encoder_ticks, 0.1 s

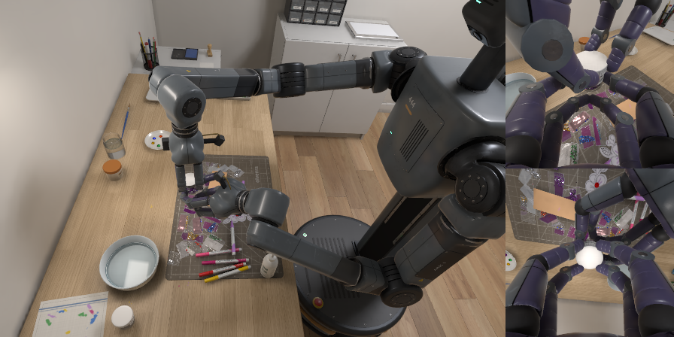R joints 75 8 -54 57 -123 108 119, 708 32 186, 1 0 -100, -17 99 0, 17, tips 24 -17 175, 22 19 174, -22 19 174, -22 -20 175. L joints 6 9 -5 112 -144 61 -116, 696 40 132, 73 -50 -47, -57 -82 0, 34, tips 23 27 176, 22 -26 174, -22 -6 174, -22 6 174. Torso joints 550. Camera 624 567 834, -11 -66 -74, -99 6 10
2898,2137,1438,2696,649,3275,3402,17,24,-17,175,22,19,174,-22,19,174,-22,-20,175,2118,2150,1990,3324,414,2736,728,34,23,27,176,22,-26,174,-22,-6,174,-22,6,174,550

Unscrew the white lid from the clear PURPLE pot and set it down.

2910,2144,1415,2692,676,3265,3182,3,21,9,162,26,-18,154,-18,-18,154,-18,19,155,2121,2155,1990,3320,428,2738,716,19,22,-5,162,22,12,157,-22,31,149,-22,-30,150,550
